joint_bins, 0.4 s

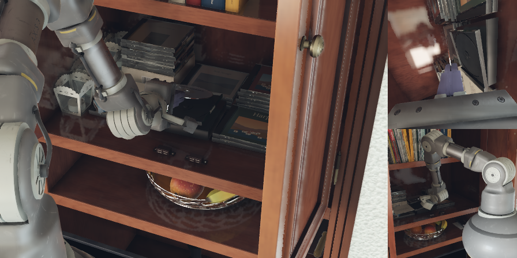R joints -25 68 -21 107 9 -59 -70, 664 51 99, 94 0 -35, -35 0 -94, 0. Torso joints 506. Camera -405 -443 858, 75 32 -58, 39 -92 0

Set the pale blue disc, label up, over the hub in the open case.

128 138 130 120 134 127 127 4 128
